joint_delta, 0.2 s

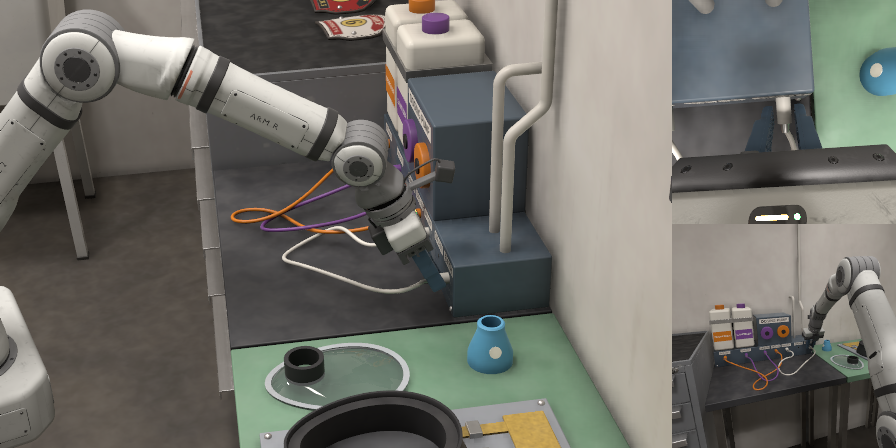R joints 28 35 84 8 36 -15, 685 -311 856, 42 -13 -90, -30 -95 0, 22. Torso joints 324. Base. Camera 9 -1464 1677, 37 80 -48, 90 -44 -4

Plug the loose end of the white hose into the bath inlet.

R501500500502500497506 B500500500
